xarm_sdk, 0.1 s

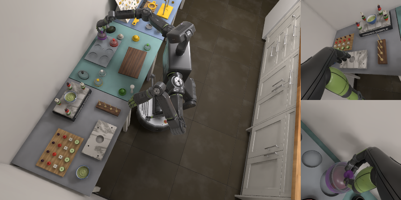R 653 -431 120, -1 1 -100, 100 -9 -1, 13, tips 14 31 124, 24 60 125, 6 60 125, -10 43 56, -22 42 51. L 293 367 386, 0 -1 -100, -98 -19 0, 96, tips 15 12 123, 21 -106 124, 4 -106 125, -13 -107 122, -28 -104 102. Base. Camera 354 901 1593, -10 -41 -91, -99 -2 12
right.set_servo_cartesian([652.8, -431.2, 119.8, -179.4, -0.6, 84.8])
right.set_gripper_position(118)
right.move_thumb(14.0, 31.2, 124.1)
right.move_index(24.1, 59.6, 125.3)
right.move_middle(5.8, 59.6, 124.8)
right.move_ring(-9.9, 42.9, 55.8)
right.move_little(-21.8, 41.7, 50.7)
left.set_servo_cartesian([292.7, 367.3, 386.4, 179.8, -0.5, -78.8])
left.set_gripper_position(850)
left.move_thumb(15.0, 12.0, 123.1)
left.move_index(21.1, -105.7, 124.2)
left.move_middle(4.0, -106.2, 125.3)
left.move_ring(-12.6, -106.9, 121.5)
left.move_little(-28.2, -104.4, 102.2)
base.move(0.0, 0.0, 0.0)

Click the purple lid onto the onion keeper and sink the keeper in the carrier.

right.set_servo_cartesian([650.5, -431.6, 115.6, -177.8, -0.9, 84.8])
right.set_gripper_position(0)
right.move_thumb(16.4, 51.7, 116.8)
right.move_index(21.7, 49.6, 121.4)
right.move_middle(5.5, 49.8, 120.0)
right.move_ring(-10.0, 43.1, 55.7)
right.move_little(-21.1, 40.9, 51.3)
left.set_servo_cartesian([292.6, 367.2, 386.5, 179.8, -0.6, -78.8])
base.move(0.0, 0.2, 0.0)
